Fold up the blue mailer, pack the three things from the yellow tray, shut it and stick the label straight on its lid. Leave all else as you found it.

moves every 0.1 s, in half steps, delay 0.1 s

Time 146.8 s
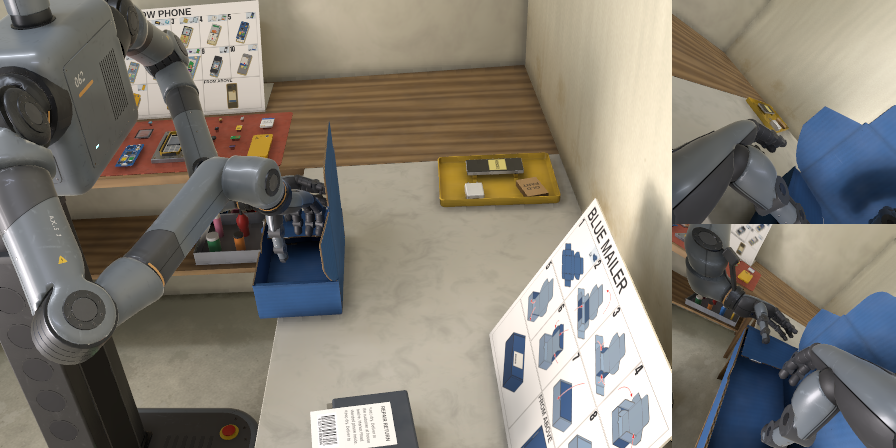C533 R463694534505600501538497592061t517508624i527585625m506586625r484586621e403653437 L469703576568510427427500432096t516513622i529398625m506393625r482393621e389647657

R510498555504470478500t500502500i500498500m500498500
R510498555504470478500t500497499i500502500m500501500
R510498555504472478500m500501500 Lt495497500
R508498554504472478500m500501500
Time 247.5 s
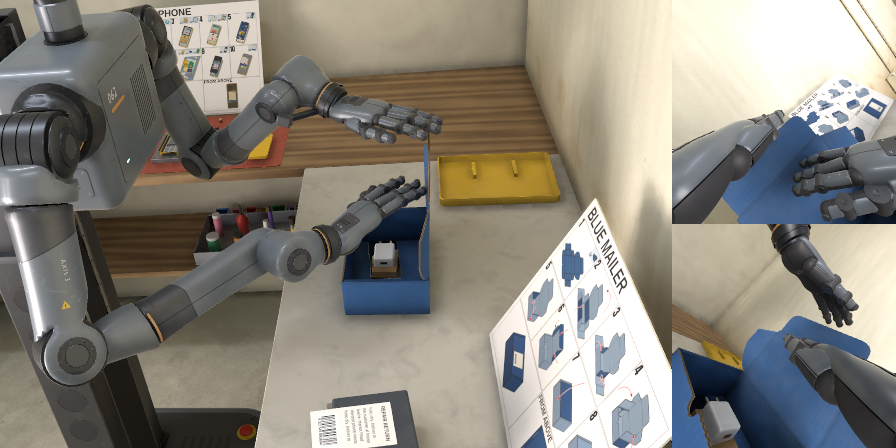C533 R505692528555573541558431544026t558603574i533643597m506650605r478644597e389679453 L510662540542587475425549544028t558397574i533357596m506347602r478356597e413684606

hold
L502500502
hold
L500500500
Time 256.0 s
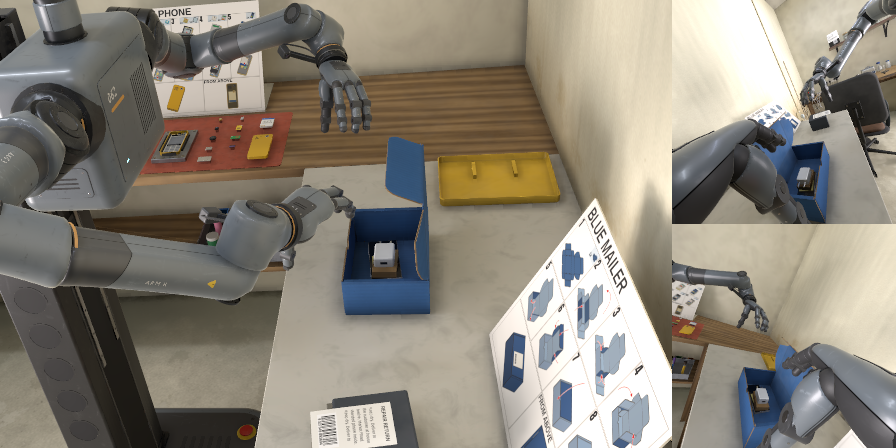C533 R476664494503588547559460570096t517487622i529605624m506607625r482607621e392599414 L486666589494588453455539580096t517513621i529396624m506393625r482393621e398649659

B503500500
B513500500
B523500500
B525500500
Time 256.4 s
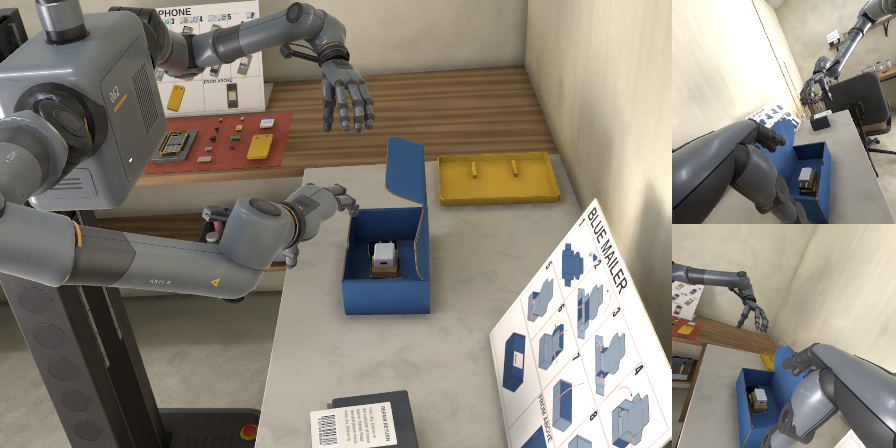C533 R478664494504588547559460570096t517487622i529605624m506607625r482607621e394599413 L488665589494588453455539580096t517513621i529396624m506393625r482393621e400649659

B515500500
hold
hold
R496492504501490488500 L496490496495510488500 B500500500
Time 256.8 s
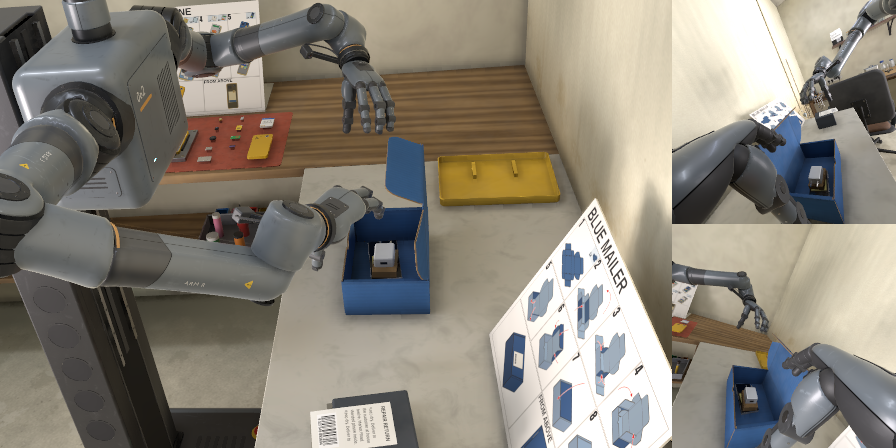C533 R486665493502588547559461570096t517487622i529605624m506607625r482607621e401599413 L496666588493588453455539580096t517513621i529396624m506393625r482393621e407649659

R521498506504480480500 L519496491493520481500
R538502505504476478500 L535502485493526481500
R537502505504474478500 L533502485493526481500
R523496506504474478500 L521494488490524477500
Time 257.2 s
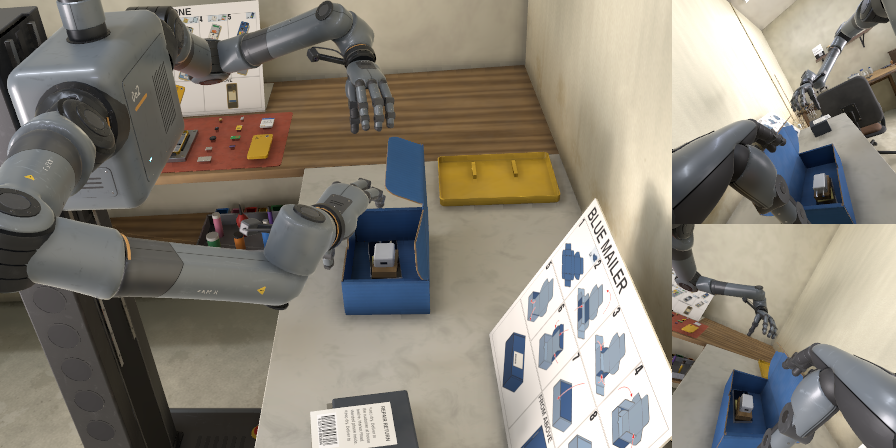C533 R490664495508586550542452577096t517487622i529605624m506607625r482607621e405604412 L500666586497586450472548583096t517513621i529396624m506393625r482393621e412653656

R517492509504476476500 L515492491490524477500
R523494508504476476500 L519494491492524477500
R529500506504476478500 L527498488492524479500
R531500506504476478500 L529498488490524479500
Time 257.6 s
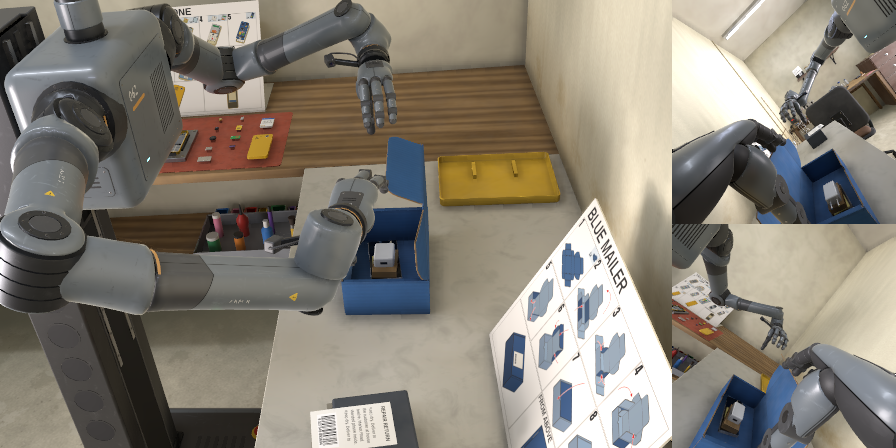C533 R495663496513583555518444581096t517487622i529605624m506607625r482607621e412612413 L504664583503583444497556583096t517513621i529396624m506393625r482393621e421657651

R527498506504474478500 L525496488490526479500
R525496508504474478500 L521496488492524479500
R525496508504476478500 L521496488492524479500
R527496506504476478500 L525496490492524479500
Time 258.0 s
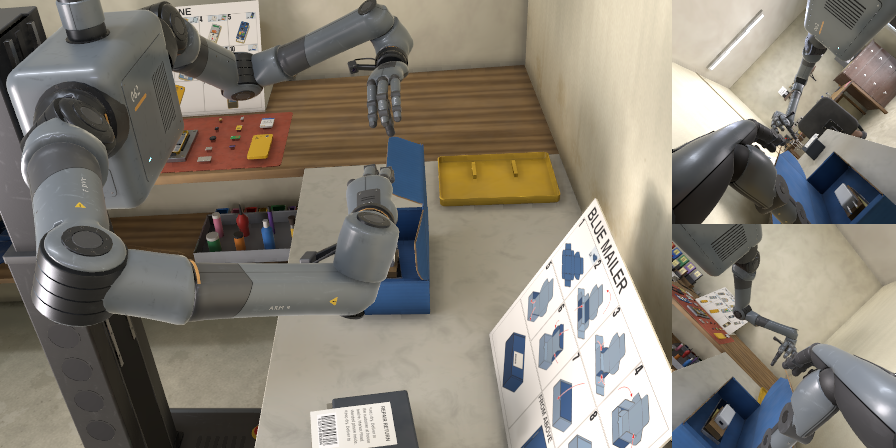C533 R501662498516578560492440580096t517487622i529605624m506607625r482607621e421619415 L510663580504578438522560577096t517513621i529396624m506393625r482393621e431659645

R527498506504476478500 L527496490492526479500
R526498504499472486500 L525498490499528486500
R526498502492470495500 L528498494505530492500
R528496502490468497500 L528498494510532495500
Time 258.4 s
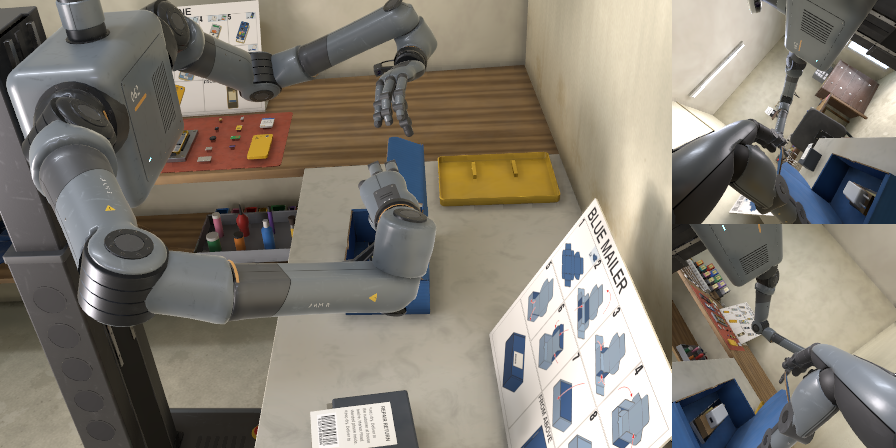C533 R507661499513576564469442575096t517487622i529605624m506607625r482607621e430624420 L515663578501576434545558568096t517513621i529396624m506393625r482393621e442657639

R528498502490468497500 L528500494512532495500e568452473
R528500500490468497500 L528500494512532495500e566440477
R524500504490470497500 L524498494510530495500e560442475
R515500517492480499500 L511498483506518498500e535462483
